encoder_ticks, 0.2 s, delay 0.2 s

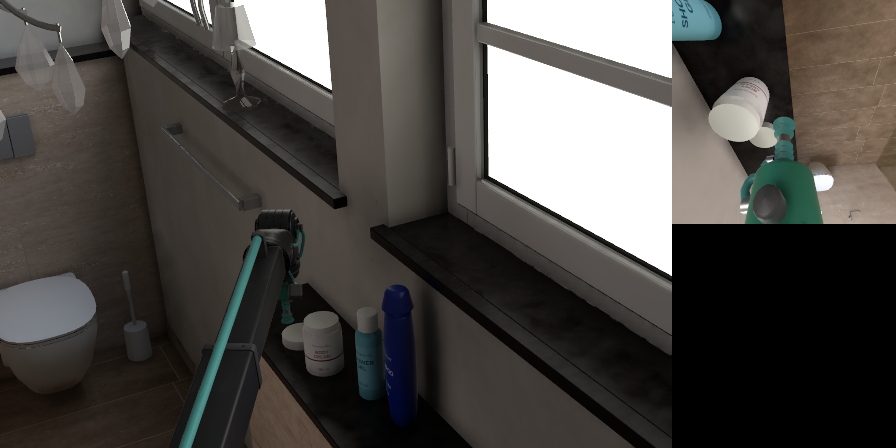R joints -12 99 245 244 0 -99 -40, 987 197 135, 0 0 -100, -78 62 0, 40. Torso joints 690. Camera -444 -495 1040, 85 34 -41, 34 -94 -7
1913,3171,245,244,2046,924,1597,40,690

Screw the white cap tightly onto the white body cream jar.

1900,3137,287,286,2045,959,1161,40,690
